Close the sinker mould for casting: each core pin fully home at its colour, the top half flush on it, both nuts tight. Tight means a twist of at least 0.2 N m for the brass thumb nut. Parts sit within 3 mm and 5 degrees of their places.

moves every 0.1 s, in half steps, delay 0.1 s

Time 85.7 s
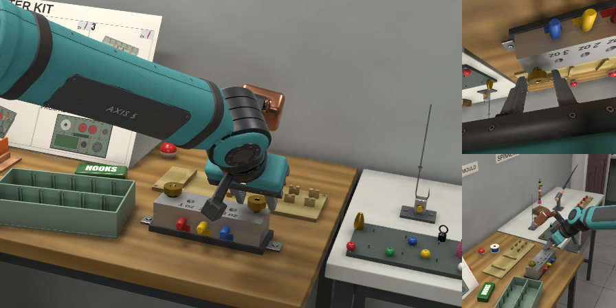C522 R519627513520577561405500532040

R499502494434488519500
R499500492428478516500
R497500491429458512500
R497498491434436507500
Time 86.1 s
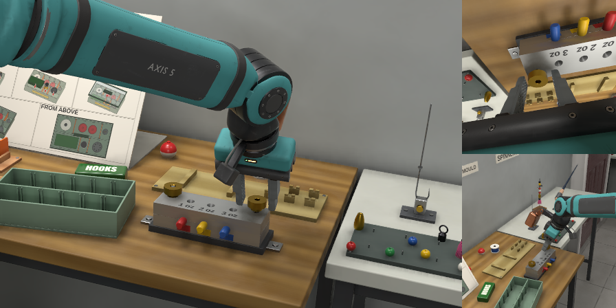C522 R519628513507596528402501522040

R497498491445410503500
R497498493458388497500
R497498495472374495500
R498498498485368495500
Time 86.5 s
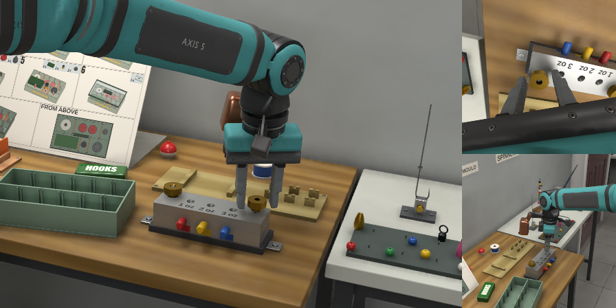C522 R519628512500600504405501469040

R498498498492366497500
R500498498496366499500
R500498498498366500500
R500498500498366500500
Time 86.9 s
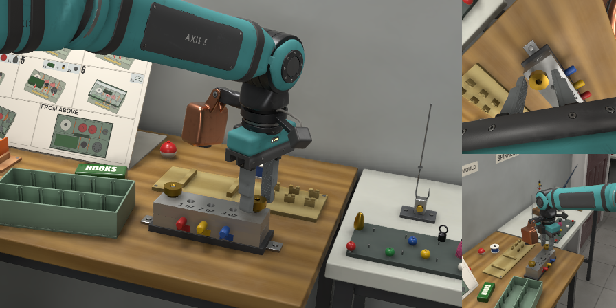C522 R519628512500600500449500414040

R498498500500366500500
R498498500500368500500
R498498498500376500500
R498498498500390500500
